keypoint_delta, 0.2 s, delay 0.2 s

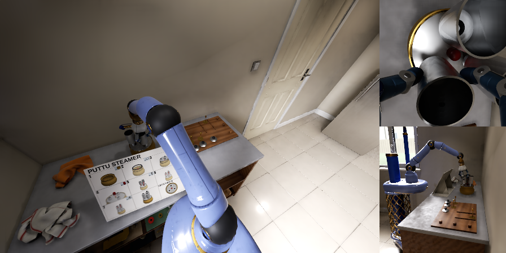R -305 592 550, -17 97 15, 16 -13 98, 50, tips 0 -34 146, 28 15 146, -29 16 146. Base. Camera 785, 0 68 73, 100 0 0

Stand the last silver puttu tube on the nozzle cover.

R500500500498502489501499510t500493500i507504501m494504500 B500500500
